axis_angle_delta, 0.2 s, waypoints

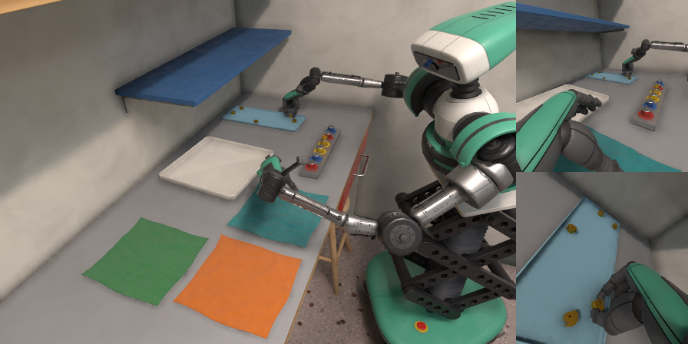R 540 -597 20, 1 0 -100, 85 -53 1, 5, tips 15 32 124, 16 61 125, 7 44 66, -9 40 58, -21 40 53. L 581 34 115, -40 -54 -74, -45 82 -35, 96, tips 15 12 123, 21 -106 124, 4 -106 125, -12 -107 122, -28 -104 102. Base. Camera 606 964 760, 5 -83 -56, -100 -3 -5

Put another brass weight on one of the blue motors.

right position: 0.0 0.0 0.6; gripper: 0.0; thumb: 0.1 1.2 -0.4; index: 0.2 -1.1 -0.4; middle: 0.0 0.0 -0.3; ring: -0.1 0.1 -0.1; little: 0.0 0.1 -0.1
left position: 0.0 0.0 0.0
base: 0.0 0.0 0.0
